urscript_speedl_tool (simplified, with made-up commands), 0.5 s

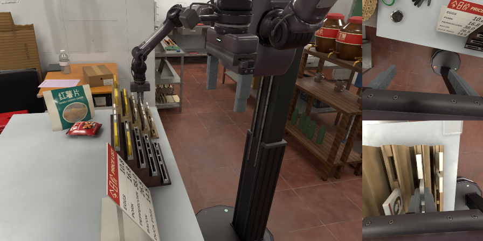R -218 635 1459, 0 100 0, 97 0 24, 7. L 94 196 505, 0 100 0, -34 0 94, 110. Base. Camera 743, 2 46 89, 100 -3 0

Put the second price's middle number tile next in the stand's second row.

right: speedl(in_tool([-0.005, -0.001, -0.093, 0.00, 0.00, 0.00]), a=5)
right: rq_move(255)
left: speedl(in_tool([0.000, 0.000, 0.000, 0.00, 0.00, 0.00]), a=5)
left: rq_move(0)
set_base([0.000, 0.000, 0.000])
